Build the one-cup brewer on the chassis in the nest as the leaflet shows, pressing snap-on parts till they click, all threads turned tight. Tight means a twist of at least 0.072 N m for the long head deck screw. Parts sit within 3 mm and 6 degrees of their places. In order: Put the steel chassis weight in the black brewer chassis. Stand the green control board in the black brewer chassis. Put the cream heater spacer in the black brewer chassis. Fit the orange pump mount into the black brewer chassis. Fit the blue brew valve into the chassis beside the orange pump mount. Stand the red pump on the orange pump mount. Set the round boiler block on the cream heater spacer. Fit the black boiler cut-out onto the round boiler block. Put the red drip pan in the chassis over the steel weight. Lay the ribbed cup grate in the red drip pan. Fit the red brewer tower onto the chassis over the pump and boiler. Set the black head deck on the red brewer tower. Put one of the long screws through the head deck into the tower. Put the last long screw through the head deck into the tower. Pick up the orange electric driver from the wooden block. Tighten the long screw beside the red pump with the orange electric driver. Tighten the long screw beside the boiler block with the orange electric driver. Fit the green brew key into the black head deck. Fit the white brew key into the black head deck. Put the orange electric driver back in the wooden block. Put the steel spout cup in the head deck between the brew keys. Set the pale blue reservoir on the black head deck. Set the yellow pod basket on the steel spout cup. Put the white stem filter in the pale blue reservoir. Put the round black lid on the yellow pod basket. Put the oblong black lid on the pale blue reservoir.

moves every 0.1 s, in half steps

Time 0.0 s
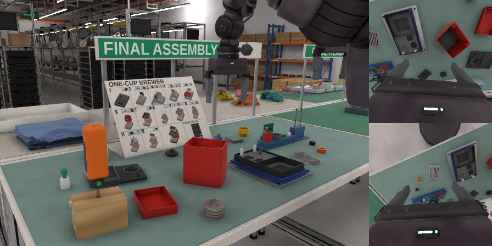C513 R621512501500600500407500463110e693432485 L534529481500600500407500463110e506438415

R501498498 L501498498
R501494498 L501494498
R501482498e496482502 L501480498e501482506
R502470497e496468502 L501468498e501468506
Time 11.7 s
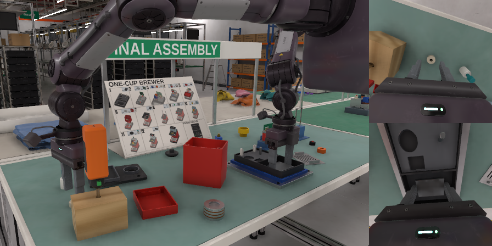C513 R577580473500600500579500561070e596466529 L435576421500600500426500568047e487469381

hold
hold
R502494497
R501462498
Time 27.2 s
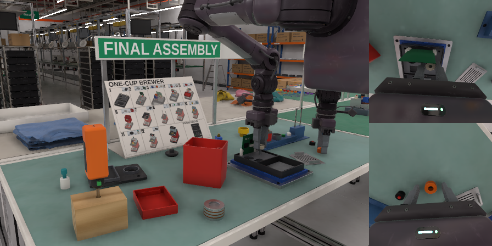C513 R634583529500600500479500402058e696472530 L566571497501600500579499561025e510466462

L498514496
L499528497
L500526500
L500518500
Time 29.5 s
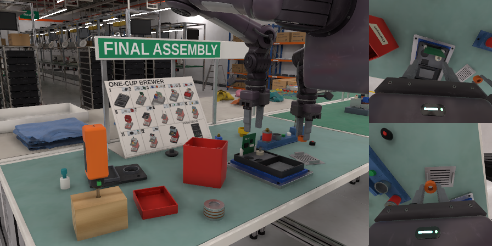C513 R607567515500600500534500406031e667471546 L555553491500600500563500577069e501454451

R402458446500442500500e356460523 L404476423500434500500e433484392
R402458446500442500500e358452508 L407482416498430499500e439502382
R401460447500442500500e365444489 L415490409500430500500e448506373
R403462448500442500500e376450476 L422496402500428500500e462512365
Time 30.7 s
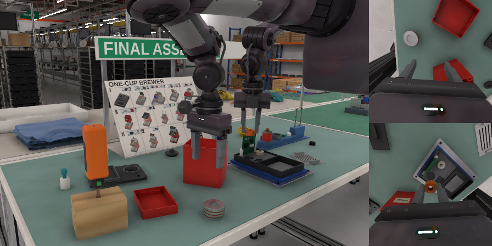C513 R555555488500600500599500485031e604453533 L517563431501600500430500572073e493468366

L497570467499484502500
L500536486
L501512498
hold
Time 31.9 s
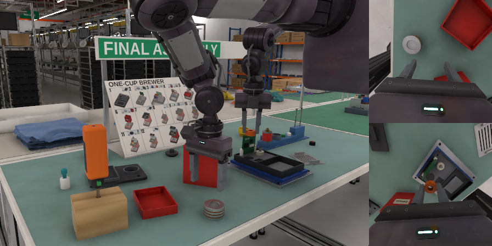C513 R555555489500600500599500484031e604453534 L516573427500600500425500567073e494470366

hold
R499500497
R500506496501500498500
R502530497505500492500
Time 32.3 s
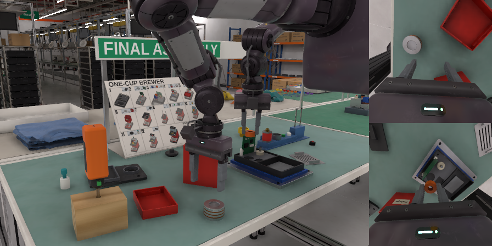C513 R555557488501600501599499484031e603454533 L516573427500600500425500566073e494470365

R504554500508500486500
R502566501508500491500
R503564499
R504548500
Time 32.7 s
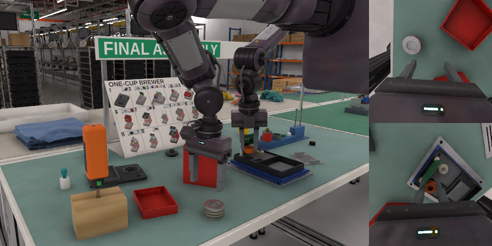C513 R555571488508600506598493484031e595462528 L516573427500600500425500566073e494470366

R504528500
R504516500
R501510498
R498506496
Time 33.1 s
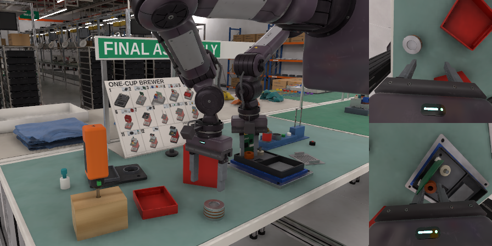C513 R555575488507600506599494484031e595465528 L516573427500600500425500567073e494470366

R496502495499500502500
R499502494493500507500
R499504497489500514500
R499502497491500511500
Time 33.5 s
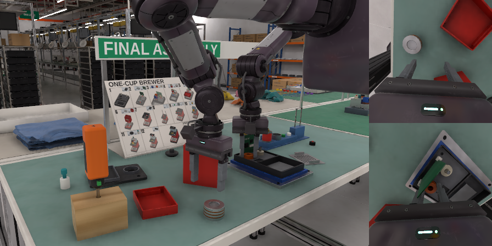C513 R555576488501600501599499484031e598466531 L517573427500600500425500567073e494470366

R499500497497500505500
hold
hold
R501500498
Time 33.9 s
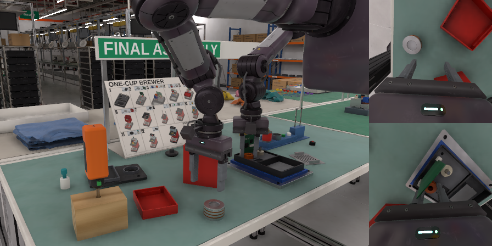C513 R555576488501600501599499484031e598466531 L516573427500600500425500566073e494470365

R503502499499500502510
R504502500499500502505e502498501
Re500494500
hold
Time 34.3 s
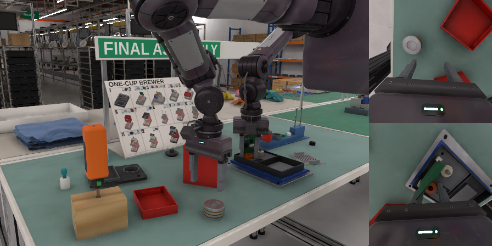C513 R555576488500600500599500484040e599465532 L516573427500600500425500566073e494470365

hold
hold
R503496499
R503480499
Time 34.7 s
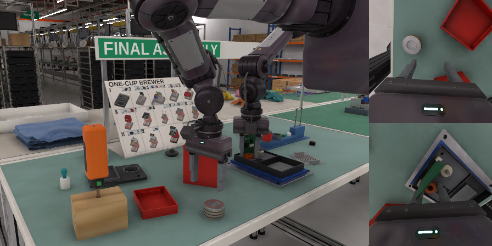C513 R555575488500600500599500484036e599465532 L516573427500600500425500567073e494470365

R503460499
R502440501
R502428501
R503424499
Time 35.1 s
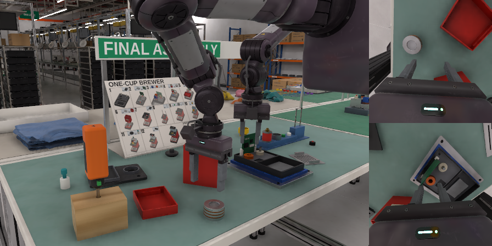C513 R555564488500600500599500484036e601458533 L516573427500600500425500567073e494470365

R502428504500502500511
R495452527500514500500e519470507
R487476555498528499500e523486512
R480488584498542499500e529498518
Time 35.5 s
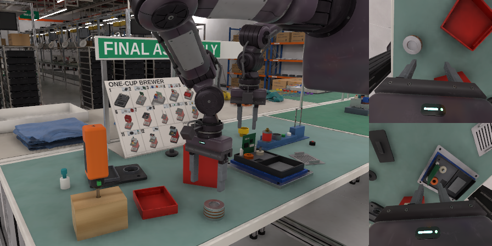C513 R553553494500600500596500473036e606452535 L516573427500600500425500566073e494470366

R475494604500552500500e525504516
R473508608500556500500
R474522606500556500500
R476530606502554501500
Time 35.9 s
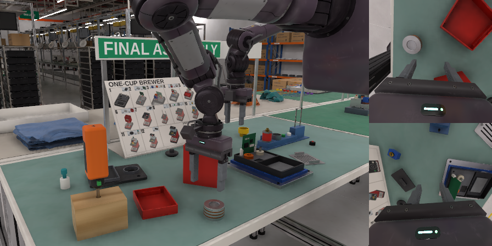C513 R546556521500600499574499433047e611455539 L516573427500600500425500567073e494470365

R475530604502554501500
R474530606502554501500
R474530606502554501500
R474532602500552500500e461534480
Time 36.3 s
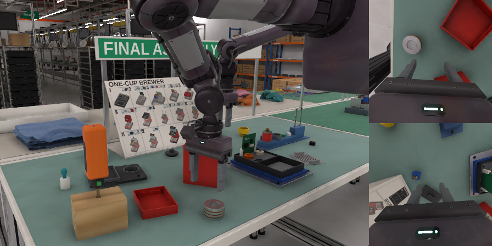C513 R540563545500600499540499408047e609463538 L516573427500600500425500566073e494470365

R478532592500548500500
R487526555502528501500
R497520517
R503510499502500501500
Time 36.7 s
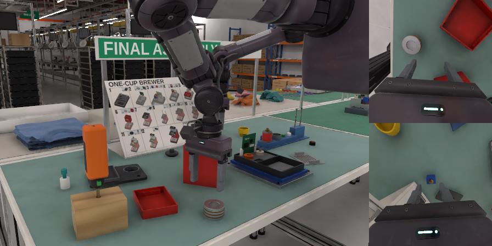C513 R537568555501600499523499403047e603469535 L516573427500600500425500567073e494470365

R504502498
hold
hold
hold
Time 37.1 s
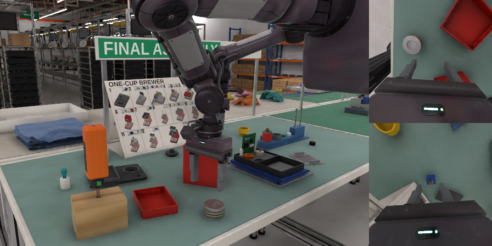C513 R537569555500600500523500403047e602469534 L516573427500600500425500567073e494470365

hold
R507516497
R507536497502502501500
R507544497
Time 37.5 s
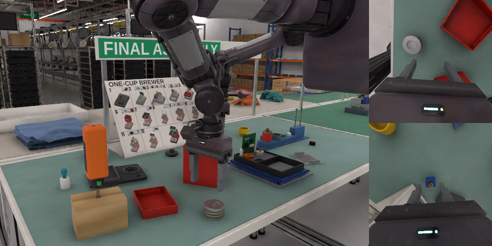C513 R537574554500600500523500403047e602472534 L516573427500600500425500567073e494470365

R503540499
R503530499
R504520498500500500472
hold
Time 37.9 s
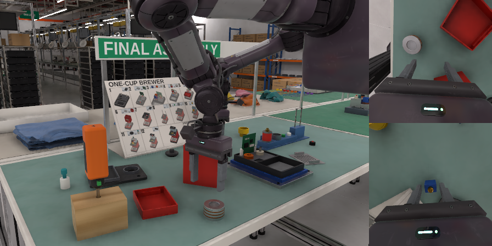C513 R537580554500600500523500403047e601477532 L516573427500600500425500567073e494470365

hold
R504498500
hold
hold
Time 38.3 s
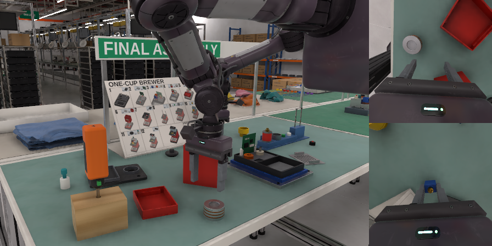C513 R537580554500600500523500403029e601477532 L516573427500600500425500567073e494470365

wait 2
R504496498
R504476498
R505456496499498502500
R510454476499482502500
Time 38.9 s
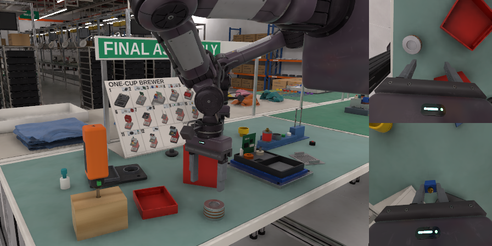C513 R537575553500600500525500403029e602474534 L516573427500600500425500567073e494470365

R521462452500462500500
R528458428500444500500e527448517
R533448414500432500500
R535446406501426498500
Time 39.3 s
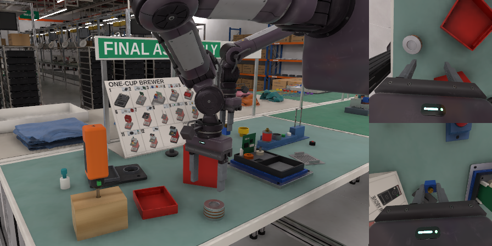C513 R542566540499600500559501419029e610462539 L516573427500600500425500567073e494470365

R533446405500426500500
R535448406498426499500
R537448407498426499500
R534448408498426499500e500452488
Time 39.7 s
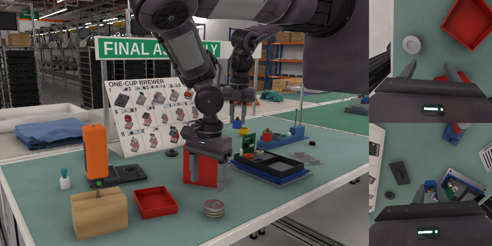C513 R551553516499600500596501472029e613452539 L516573427500600500425500566073e494470365

R534452408500428500500e495450482
R535468406500428500500
R534488408500428500500
R531516413498430499500 L503498499
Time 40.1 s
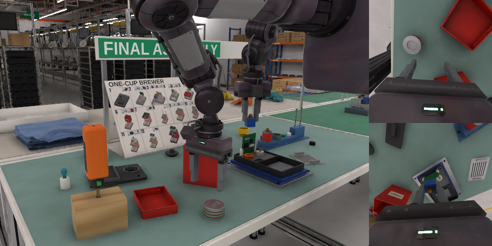C513 R558548496499600500596501527029e611443535 L516573427500600500425500566073e494470365

R529544419498436499500
R525576433500446500500
R521590447500458500500e445548475
R514568471500476500500
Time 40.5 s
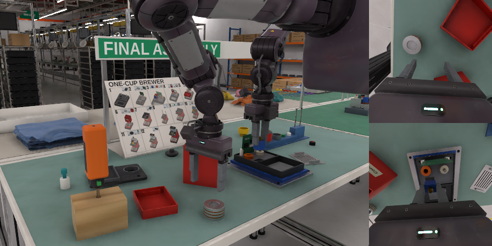C513 R562565483501600500580499561029e600450530 L516573427500600500425500567073e494470365

R506536490
R503514499
hold
hold
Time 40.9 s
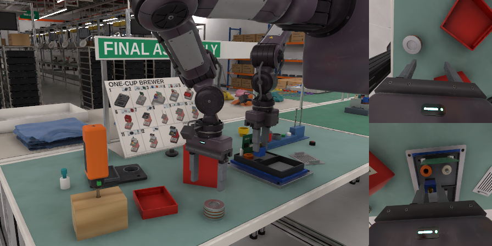C513 R562568482500600500579500561029e598454529 L516573427500600500425500567073e494470365

hold
R503510499510500499500
R503520499517500499500
R503518499513500499500
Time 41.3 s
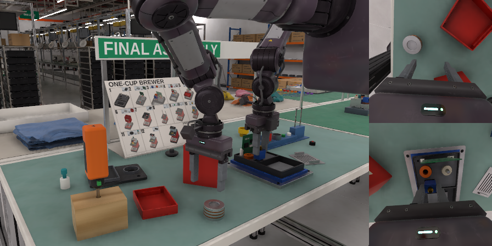C513 R562571482501600508579495561029e594455526 L516573427500600500425500567073e494470365

R501512498
R503506495
R502502489499500502500
R503504492490500501500
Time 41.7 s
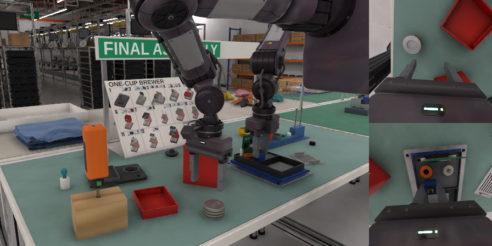C513 R562572481501600508579494561029e592456524 L516573427500600500425500567073e494470366

R500504496482500503500
R500504496486500503500
R501500494
R501498494497500501500
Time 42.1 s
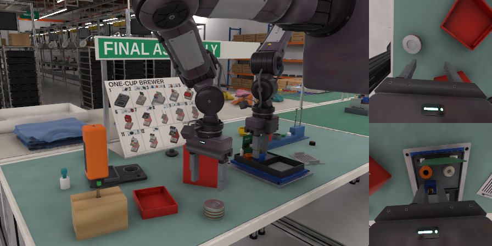C513 R562573482500600501579499561029e596457528 L517573427500600500425500567073e494470365

hold
R501500494
R501510498
R503518502
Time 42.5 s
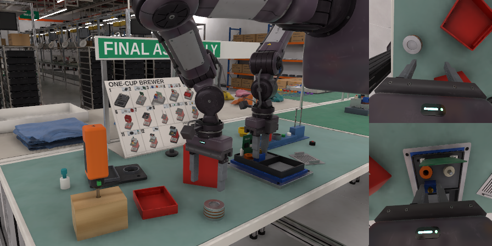C513 R562573482500600501579500561029e596457528 L517573427500600500425500567073e494470365

R503520502
hold
hold
hold
R502508501
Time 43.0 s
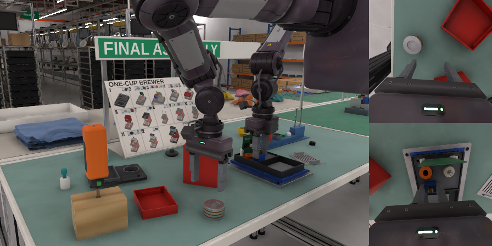C513 R562573482500600500579500561029e597458529 L517573427500600500425500567073e494470366

R502500501500500500511
hold
hold
R502498501
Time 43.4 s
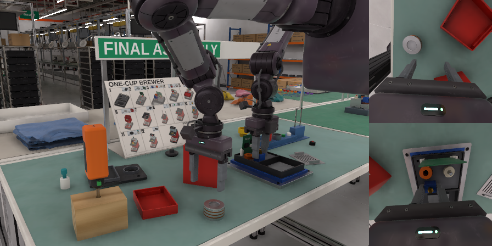C513 R562573482500600500579500561039e597458529 L516573427500600500425500566073e494470365

hold
hold
R503492499
R503458499e511468505
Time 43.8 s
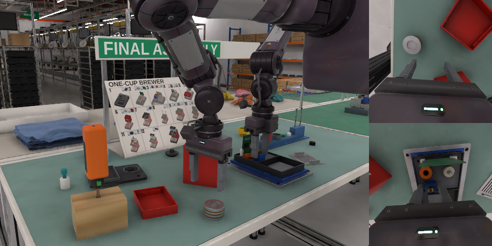C513 R562572482500600500579500561040e597457529 L516573427500600500425500566073e494470365

R505424503500502500524e522444507
R511428521500510500500
R518448542500518500500
R527454569500526500500
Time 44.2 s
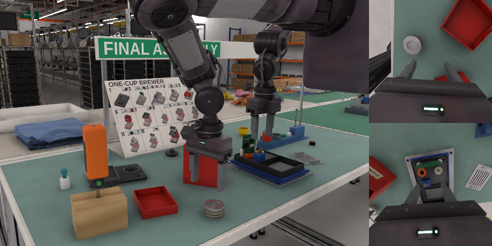C513 R565557489500600500585500553062e605447533 L516573427500600500425500567073e494470366

R535454588500534500500
R538470597500540500500
R539490600500542500500e586496533
R540504603500542500500e580504527
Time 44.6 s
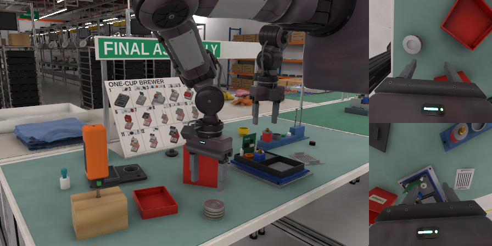C513 R573552511500600500597500525064e625443542 L517573427500600500425500567073e494470365

R540514603500542500500e576508522
R540518603500542500500e569516517
R537520603500542500500e568536519
R537522599500540500500e559540516
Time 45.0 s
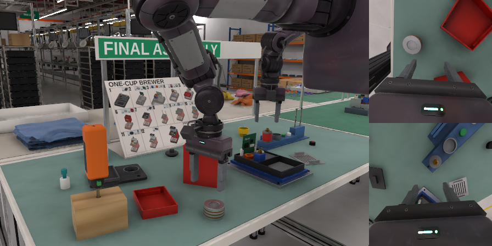C513 R580557534500600499600500493064e642448546 L516573427500600500425500566073e494470365

R536524589501536498500e547538511
R522522552503522499500e526530507
R508520517e508526505
R500510500e498516503
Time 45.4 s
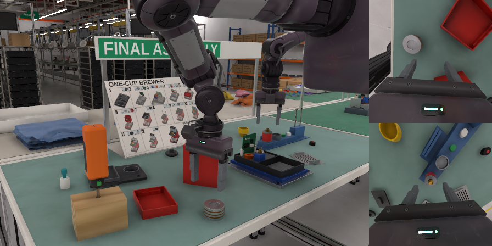C513 R585561544500600500598500479064e649455548 L517573427500600500425500566073e494470365

R500502496500500500500e493502500
Re496498500
hold
hold
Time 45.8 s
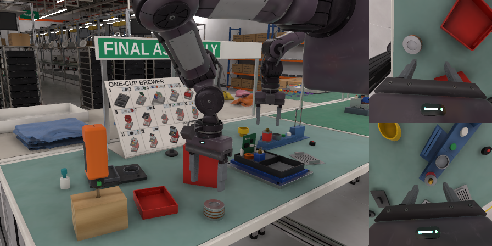C513 R584561543500600500598500479064e649455548 L516573427500600500425500567073e494470365

R503490499e497492501 L503490499e499490502
R501476498e497478501 L503476499e499476502
R501462498e496464500 L501462498e498460503
R503452499e496454500 L501452498e499452502
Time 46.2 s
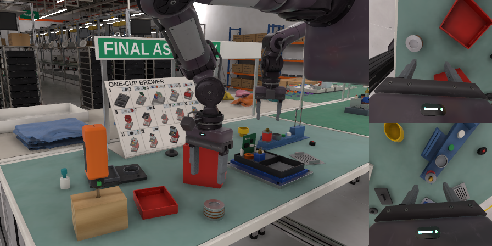C513 R584555543500600500598500479064e649450548 L516567427500600500425500567073e494465365

R503444499e498450499 L503444499e500452500
R503446499e498452499 L503446499e500454500
R503450499e498454499 L503450499e499454502
R503454499e497456501 L503454499e498454503
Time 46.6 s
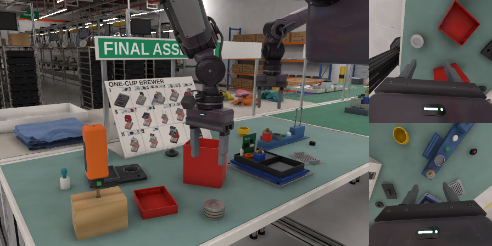C513 R584543543500600500598500479064e649439548 L516555427500600500425500566073e495455364

R501456498e496458500 L503456499e498454503
R501462498e494460501 L501462498e496454507
R503474499e493468500 L501474498e494460510
Le493482507
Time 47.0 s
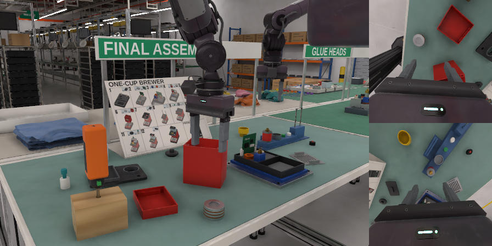C513 R584536543500600500598500479064e649430548 L516548427500600500425500567073e494445365

hold
hold
hold
hold
R505518503
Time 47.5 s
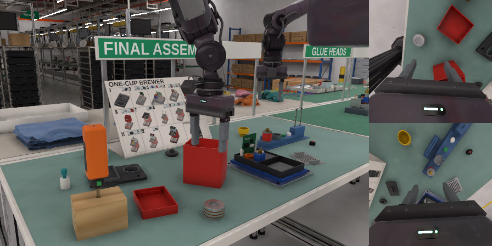C513 R584537543500600500598500479064e649430548 L516549427500600500425500567073e494445365

R506540506
R506560506
R502572504e485552505
R502578501e483558504
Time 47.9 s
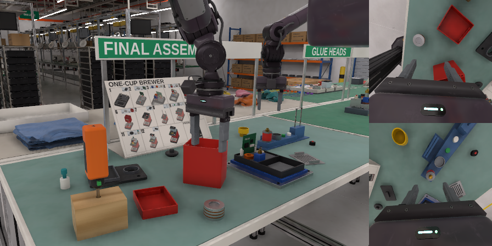C513 R585549545500600500598500479064e646438549 L516549427500600500425500567073e494445365

R503576499e486558500 Le500500504
R504568498e489556498
R504560498
R501548498
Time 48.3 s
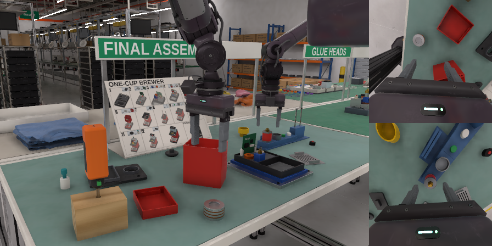C513 R585565545500600500598500479064e643450549 L516548427500600500425500567073e494445365

R503540499
R503528499
R503518499500500500464
hold
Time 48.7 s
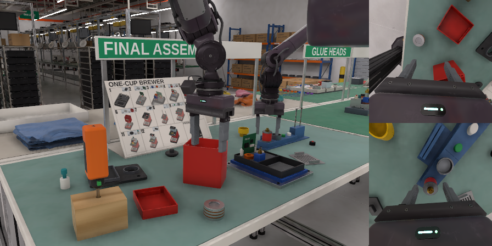C513 R585572545500600500598500479064e641454548 L516548427500600500425500567073e494445365

hold
R500498500
hold
hold
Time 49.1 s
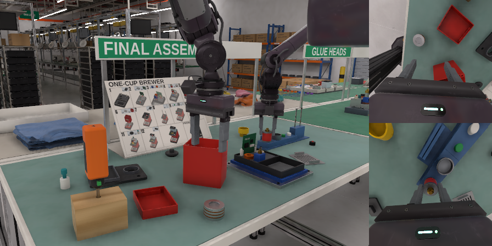C513 R585572545500600500598500479037e641454548 L516548427500600500425500567073e494445365

R503494499 L502502497
R503470499 L505518484
R500446496 L509538468
R490444475500494500500 L512556451503502499500
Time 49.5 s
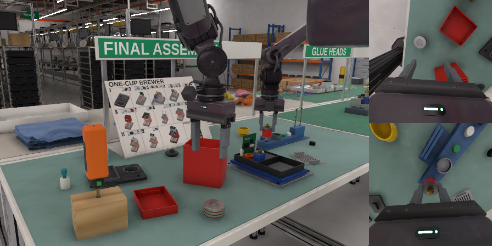C513 R585566545500600500598500479037e643451548 L517553424500600499425501567073e496446363

R479456451500488500500 L514568443
R464454430500482500500 L512572444
R456448416500478500500e448476496 L507566450
R454446412500476500500 L505546470
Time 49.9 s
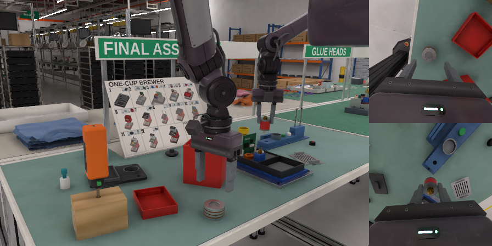C513 R577556530500600500600500492037e637446548 L519568412501600500426500567073e498447360

R455444410500476500500 L504524490
R455444410500476500500 L504508500
R456450409500476500500 L504500500
R453468405500476500500
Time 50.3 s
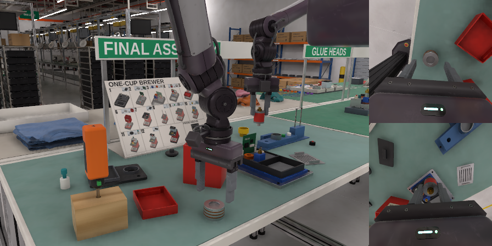C513 R566544510500600501599500511037e622442545 L520572411501600500426500567073e497447362

R452492404500474500500e413502462
R452518406497474501500e413514455
R459534418499478502500
R478532453500488500500
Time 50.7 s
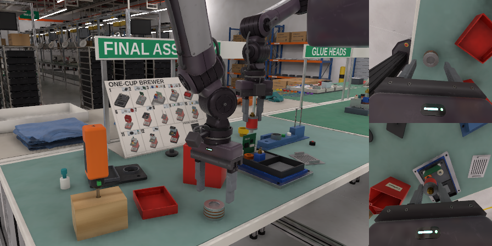C513 R556547490500600500596500529037e604445535 L519572411501600501426500567073e497448361

R497522486
R506512501499500502500
hold
hold
